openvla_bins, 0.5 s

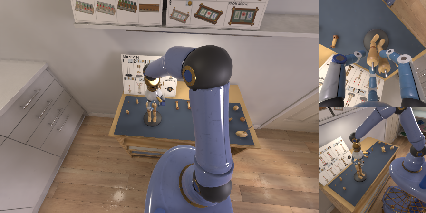R -33 -10 753, 1 57 82, -100 4 -1, 39, tips 0 -27 146, 24 14 146, -24 14 147. Base. Camera 790, 0 -57 -82

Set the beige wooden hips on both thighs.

140 103 87 128 130 131 70 128 128 128 128 128 128 128 128 128 128 128 128
